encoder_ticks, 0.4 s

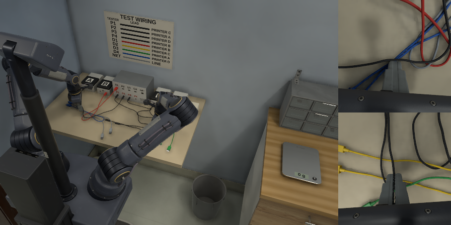R joints 36 43 41 99 -41 54 -66, 479 -211 36, 0 26 -97, 100 0 0, 2. L joints 16 39 12 96 -35 47 -43, 500 257 17, 3 -4 -100, -87 -50 0, 0. Torso joints 517. Base. Camera -548 -595 1116, 72 21 -66, 31 -95 3
2454,2534,2515,3172,1586,2660,1294,2,2224,2497,2182,3136,1652,2585,1561,0,517,0,0,2048

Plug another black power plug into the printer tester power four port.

2452,2535,2514,3173,1586,2659,1297,0,2224,2500,2182,3136,1652,2583,1562,0,516,0,0,2048
